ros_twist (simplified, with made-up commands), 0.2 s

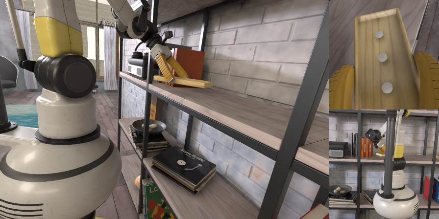R 256 -323 508, -34 -63 -70, -88 47 0, 96. Camera -421 -318 572, 96 6 -28, 9 -99 10

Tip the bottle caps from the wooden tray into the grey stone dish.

twist: {linear: {x: 0.079, y: 0.231, z: 0.004}, angular: {x: -0.01, y: -0.01, z: 0.27}}
gripper: {position: 0.086}
